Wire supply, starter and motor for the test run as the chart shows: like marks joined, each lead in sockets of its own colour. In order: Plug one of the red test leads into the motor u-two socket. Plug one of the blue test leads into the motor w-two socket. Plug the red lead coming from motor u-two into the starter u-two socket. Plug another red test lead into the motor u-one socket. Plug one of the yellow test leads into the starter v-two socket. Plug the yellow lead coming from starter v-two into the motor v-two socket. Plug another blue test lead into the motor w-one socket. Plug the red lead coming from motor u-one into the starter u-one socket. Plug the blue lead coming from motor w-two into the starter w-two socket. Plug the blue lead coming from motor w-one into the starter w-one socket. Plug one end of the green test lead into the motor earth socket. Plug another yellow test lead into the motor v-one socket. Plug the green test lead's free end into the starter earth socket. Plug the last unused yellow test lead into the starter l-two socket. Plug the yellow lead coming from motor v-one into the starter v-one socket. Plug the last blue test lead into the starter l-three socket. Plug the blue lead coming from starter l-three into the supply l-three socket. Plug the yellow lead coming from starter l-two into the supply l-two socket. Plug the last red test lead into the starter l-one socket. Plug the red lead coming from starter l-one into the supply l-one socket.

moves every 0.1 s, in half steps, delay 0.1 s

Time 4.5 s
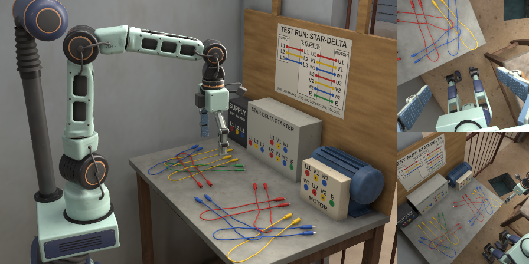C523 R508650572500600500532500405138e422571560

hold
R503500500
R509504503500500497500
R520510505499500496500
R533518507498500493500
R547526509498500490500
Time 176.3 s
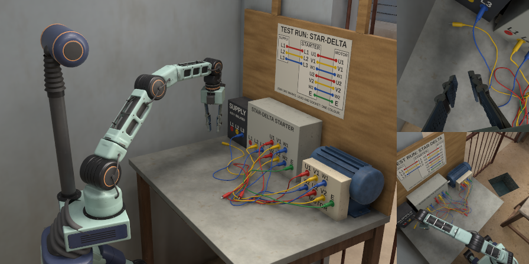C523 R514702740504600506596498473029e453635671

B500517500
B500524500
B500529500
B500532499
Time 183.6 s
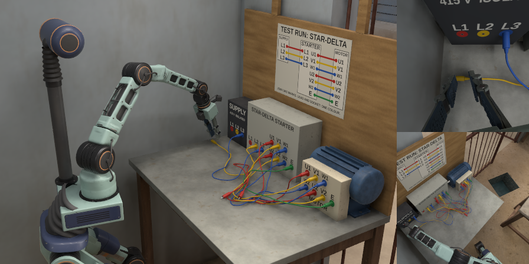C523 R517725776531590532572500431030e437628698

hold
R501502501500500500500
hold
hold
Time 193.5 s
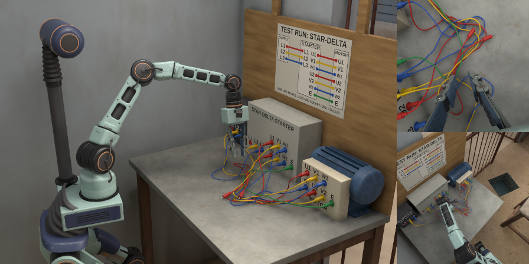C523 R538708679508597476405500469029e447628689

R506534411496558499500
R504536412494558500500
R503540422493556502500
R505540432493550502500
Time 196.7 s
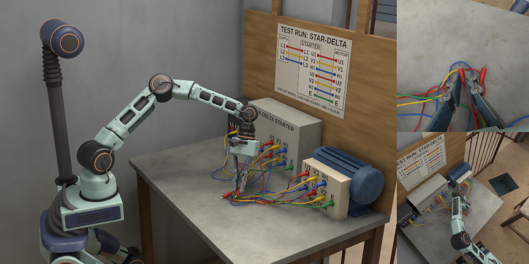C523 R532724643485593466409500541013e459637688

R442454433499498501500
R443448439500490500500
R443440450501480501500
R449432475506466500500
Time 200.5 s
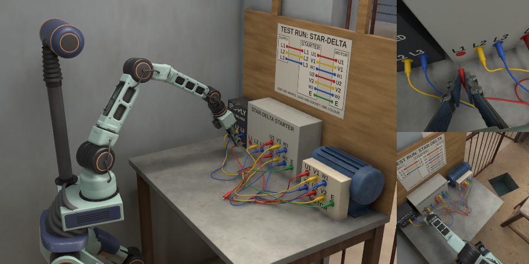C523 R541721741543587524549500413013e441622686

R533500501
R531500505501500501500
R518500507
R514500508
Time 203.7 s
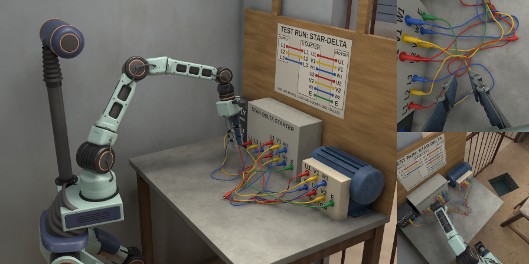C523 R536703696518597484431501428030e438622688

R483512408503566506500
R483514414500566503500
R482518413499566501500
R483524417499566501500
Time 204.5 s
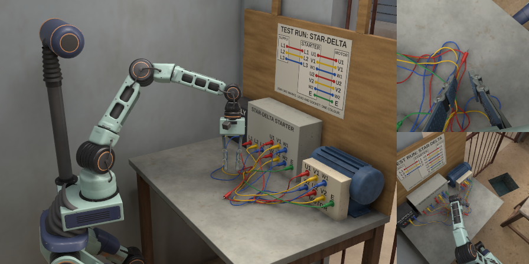C523 R528713660495597477402501522030e446627689

R489544451493568504500
R492540465493560504500
R494534480494546503500
R498522490497530500500
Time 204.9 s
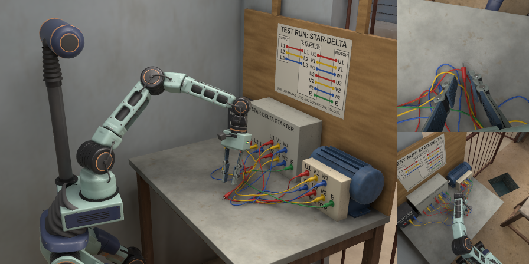C523 R526722652482596478422500563030e456636690

R500510497
R500504500500504500500
hold
hold
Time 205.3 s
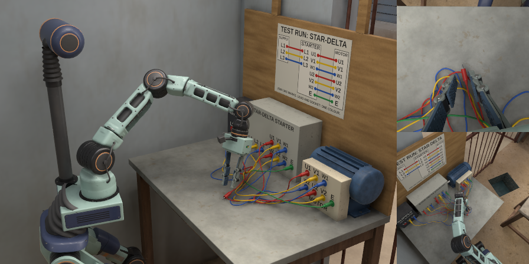C523 R526723652481596479426500568030e457637691

R500516503497500503495
R499532507496502504500
R497540506496502504500e512528517
R499532501
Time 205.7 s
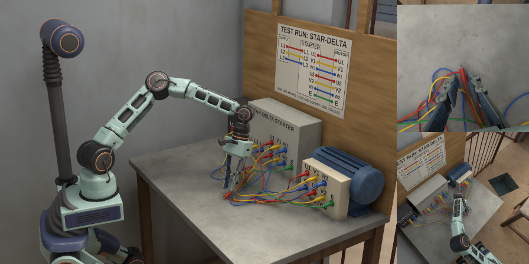C523 R526728653478595477427500568025e459640692

R500524500
R500516500
hold
R500502500
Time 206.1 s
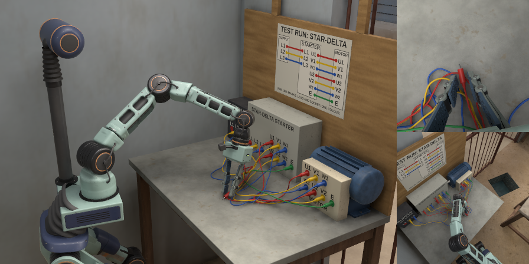C523 R526732653478595477427500568025e460643693

R500500500500500500476
hold
hold
hold
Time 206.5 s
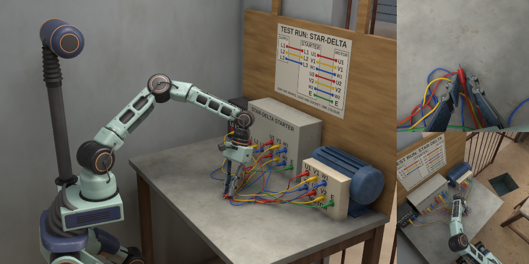C523 R526732653478595477427500568013e460643693

hold
hold
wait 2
R486492489
R469484478
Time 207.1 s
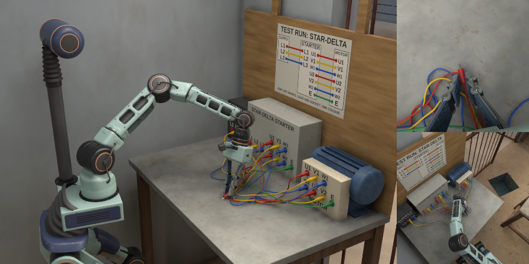C523 R526732653478595477427500568013e460643693

R449472467
R434464464500498500500
R426454467500492500500
R422446480500484500500
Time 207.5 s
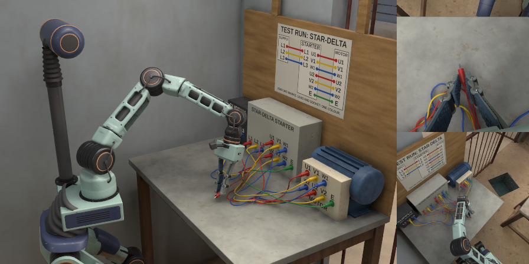C523 R516727646479595477427500568013e452634692

R431444505501466499500
R442446531504448499500
R461452557507438498500e399442466
R478462574507436498500e416456463
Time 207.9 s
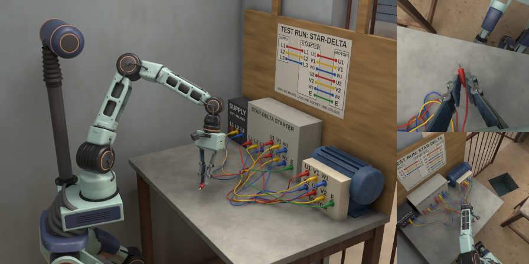C523 R500715648489596475410501543013e425615685

R490472585506436500500
R498478591504436501500
R507482593504438501500
R511488595504440501500
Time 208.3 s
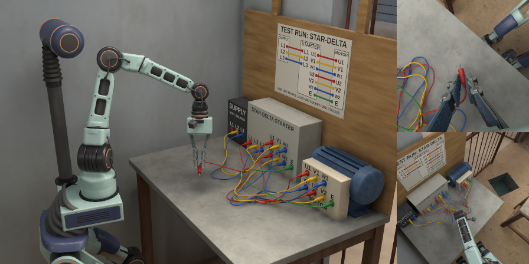C523 R498709664500597476400500501013e416611679

R513492596503440500500
R516494599501440499500
R516496599500440500500
R518500596499442499500
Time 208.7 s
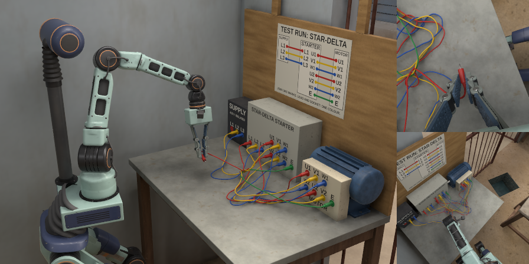C523 R501707685510597479410500456013e413610679

R520502597499440496500
R520504597497442494500
R521506596497444494500
R523508594497442494500
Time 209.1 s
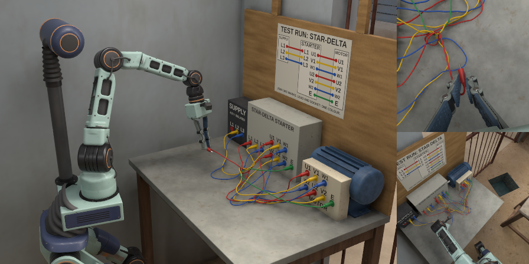C523 R506707709522596484442499419013e415614687

R523508594498442490500
R523510597500442489500
R523512597500444486500
R523514597500444486500
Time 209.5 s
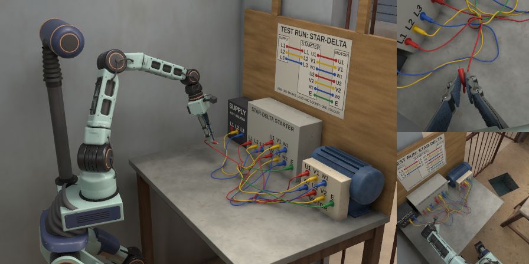C523 R511709730533594493482499402013e417617692

R523514597503442486500
R524516596504442484500
R524514587505446486500
R521514582507452487500
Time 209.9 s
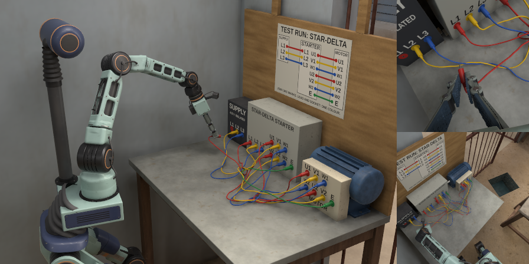C523 R516712748542590507519499402013e420619694

R518510565507466490500e520512508
R512506545506482494500
R506502523504492499500
hold
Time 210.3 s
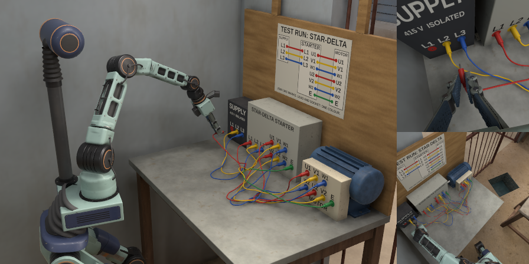C523 R520715764545587522545500411013e425622697

hold
hold
R495502520
R492506543500498500500
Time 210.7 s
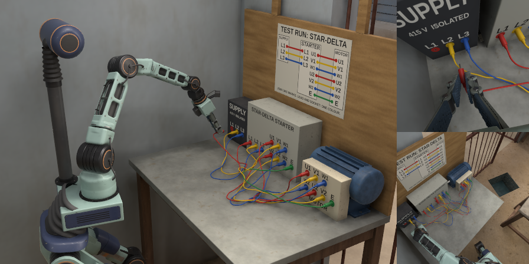C523 R520715764544587523545500411013e425623697

R497520572500496500500
R505528586500494500500
R515528571500494500500
R518520542
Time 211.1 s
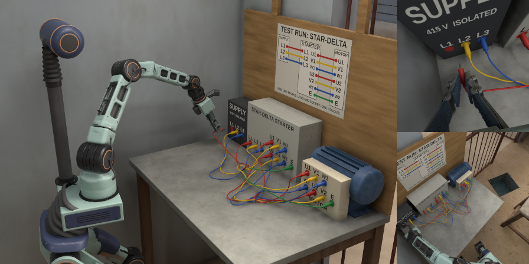C523 R520719779543587523548499412013e429633707

R513508518
R506502506
hold
hold
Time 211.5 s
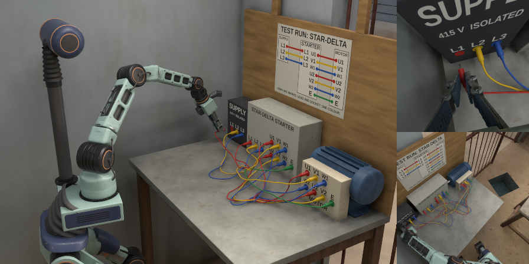C523 R522721783543587525549500413013e431635708

hold
R516500504501498499500
R531500508
R530502509501500499500
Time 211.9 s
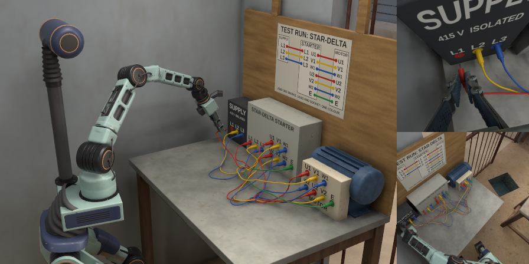C523 R525721783544586525550500413013e432635708

R520500508
R514498508
R514498508
R517500508501500499500
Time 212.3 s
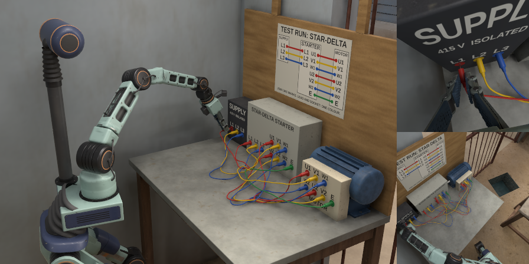C523 R529721785544586525550500413013e436639710

R520498511503500497500
R523498511504500496500
R524496512
R523496511503500494500
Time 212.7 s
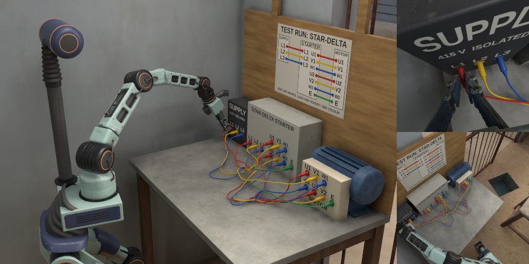C523 R532721787544586526550500413013e438642711

R514496508
R506498503503500497500
R496500499501500499500
hold
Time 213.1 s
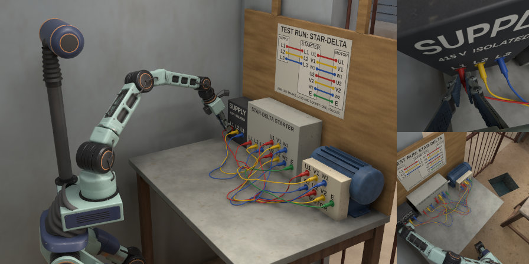C523 R532721787545586526549500413013e438641710

R496500499500500500500
hold
hold
R499500499499500501516
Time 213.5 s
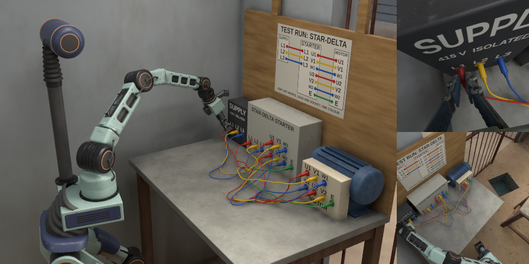C523 R532721787545586526549500413013e438641710

R499498499499500501540
R491484494500500500540
R481466490500500500539
R466444481
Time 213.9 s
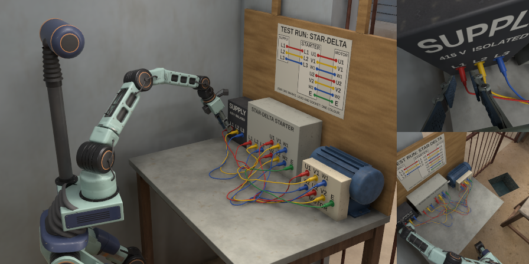C523 R529717786544586526550500413048e436638709

R454432472
R444426468
R439430466
R436442463
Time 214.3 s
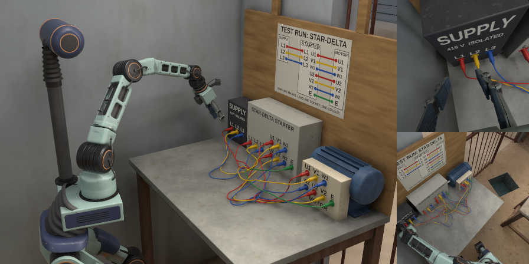C523 R520704780545586526550501413061e429628703

R436452463
R453466474
R471474483497500500500
R487488493
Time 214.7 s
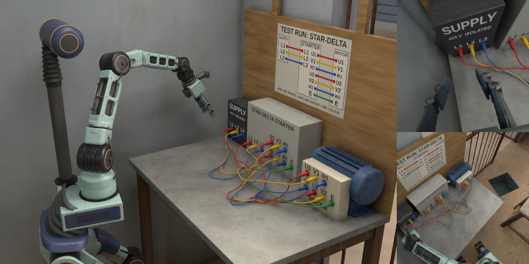C523 R508694773545586526550500413061e418617692

R496496499
hold
hold
hold
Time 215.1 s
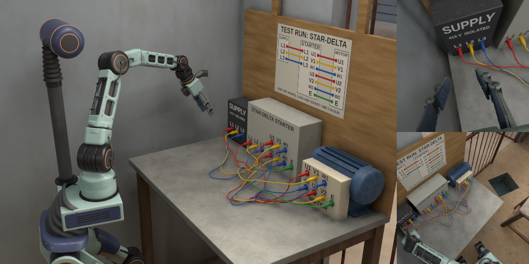C523 R507693773545586525550500413061e417617692

hold
hold
hold
hold
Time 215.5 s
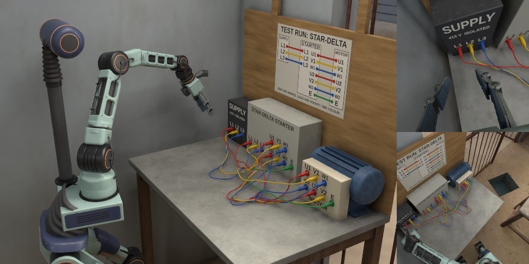C523 R507693773544586525550500413061e418617692

hold
hold
hold
hold
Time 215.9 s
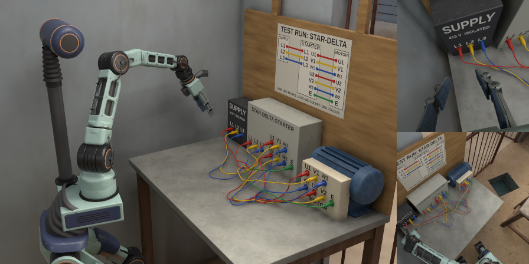C523 R507693773544586525550500413061e418617692

done
